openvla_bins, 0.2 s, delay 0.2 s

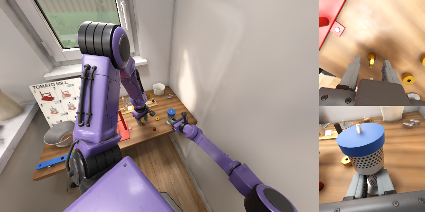R 79 91 747, -52 -27 81, 83 -39 40, 22. L -114 106 720, 0 72 70, 66 -53 54, 45. Head 43 44. Camera 624, 0 -71 -70

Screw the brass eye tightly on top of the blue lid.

128 128 128 128 128 128 36 128 128 128 128 128 128 122 128 128
